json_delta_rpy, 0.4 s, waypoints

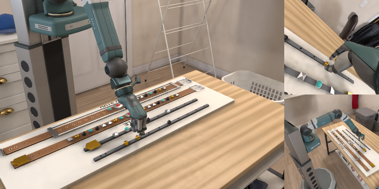R 682 -265 774, 1 -1 -100, 91 -41 1, 13, tips 15 27 124, 15 66 126, 6 43 74. Base. Camera 1165 -978 1382, -48 74 -47, 84 55 0

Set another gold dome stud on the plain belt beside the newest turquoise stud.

{"arm": {"position": {"x": 0.3, "y": -0.1, "z": -16.8}, "thumb": {"thumb_x": -0.2, "thumb_y": 0.4, "thumb_z": 0.3}, "index": {"index_x": 0.3, "index_y": -0.4, "index_z": -0.6}, "middle": {"middle_x": -0.1, "middle_y": 0.2, "middle_z": 0.3}}}
